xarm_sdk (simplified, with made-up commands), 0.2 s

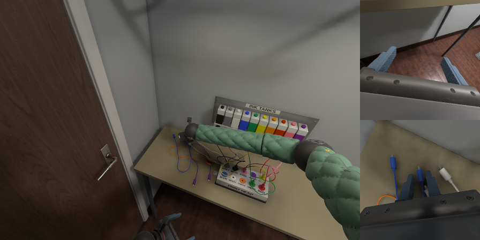R 903 5 876, 55 19 -81, 33 -94 0, 26. L 418 -5 813, 48 -72 -50, -83 -56 0, 100. Base. Camera 146 5 1672, 76 3 -65, 4 -100 0
right.set_servo_cartesian([902.8, 5.1, 875.9, 180.0, -35.5, 19.6])
right.set_gripper_position(201)
left.set_servo_cartesian([417.5, -4.8, 813.1, 179.9, -60.2, -56.0])
left.set_gripper_position(773)
base.move(0.0, 0.0, 0.0)

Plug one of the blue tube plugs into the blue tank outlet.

right.set_servo_cartesian([903.8, 5.3, 870.4, 180.0, -35.4, 19.5])
left.set_servo_cartesian([417.3, -5.0, 813.2, 179.9, -60.2, -56.1])
base.move(0.1, -0.1, 0.0)
